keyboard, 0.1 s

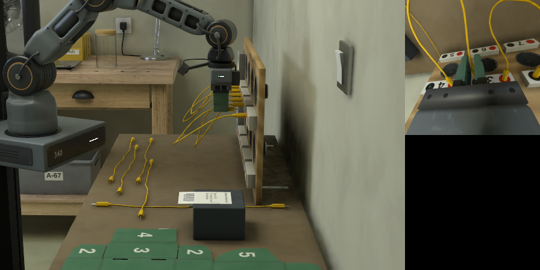R 50 359 1722, 0 100 0, 2 0 100, 11. Base. Camera 568, 0 25 97, 100 -1 0

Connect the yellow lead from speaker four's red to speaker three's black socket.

> x11
